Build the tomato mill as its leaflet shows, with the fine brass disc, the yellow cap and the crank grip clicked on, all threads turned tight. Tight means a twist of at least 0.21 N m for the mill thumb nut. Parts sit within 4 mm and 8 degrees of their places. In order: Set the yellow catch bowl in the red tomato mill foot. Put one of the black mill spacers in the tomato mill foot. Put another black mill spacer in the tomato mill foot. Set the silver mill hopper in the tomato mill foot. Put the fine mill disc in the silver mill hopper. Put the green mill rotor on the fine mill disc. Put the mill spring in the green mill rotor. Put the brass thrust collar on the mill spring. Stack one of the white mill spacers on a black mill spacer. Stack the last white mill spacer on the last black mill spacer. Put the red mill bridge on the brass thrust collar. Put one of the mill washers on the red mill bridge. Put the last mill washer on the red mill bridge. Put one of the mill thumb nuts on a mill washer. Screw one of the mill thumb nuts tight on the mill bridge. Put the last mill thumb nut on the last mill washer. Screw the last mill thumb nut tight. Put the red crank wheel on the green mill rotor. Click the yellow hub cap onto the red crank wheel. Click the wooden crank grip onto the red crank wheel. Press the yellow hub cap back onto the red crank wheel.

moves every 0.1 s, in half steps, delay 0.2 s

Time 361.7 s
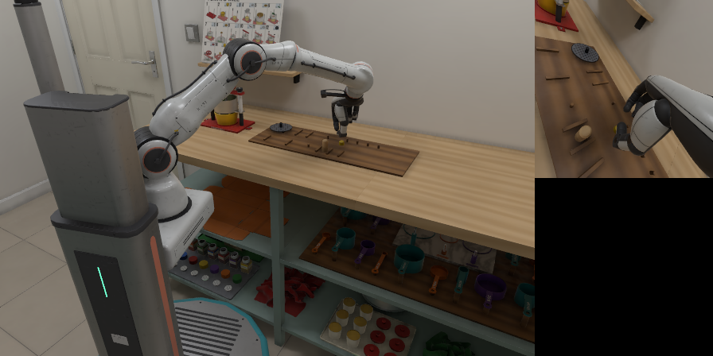C529 R568648603500600504494496600015t524541655i524592657m509562605r486557594l470556585e485559526

hold
hold
hold
hold
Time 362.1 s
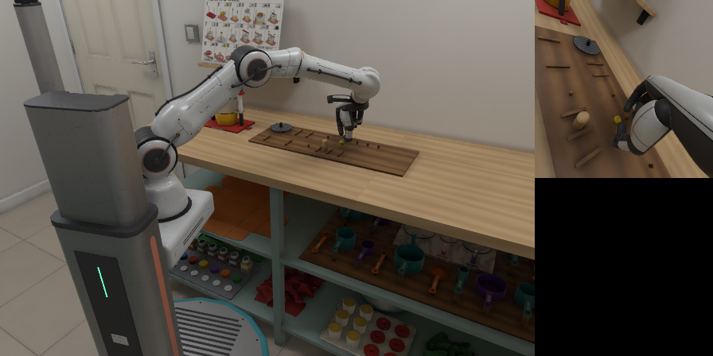C529 R571651601500600503492497600015t524541655i524592657m509562605r486557594l470556585e487563526

hold
hold
R494496500
hold
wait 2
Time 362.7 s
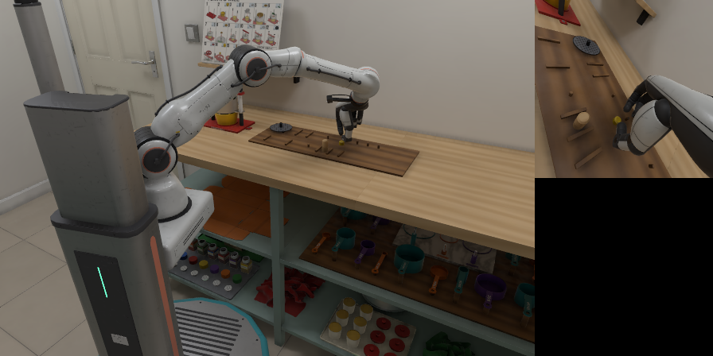C529 R570650601501600503492497600015t524541655i524592657m509562605r486557594l470556585e487562526

hold
R495512498
R493526499497500499500
R495534498
R497526499
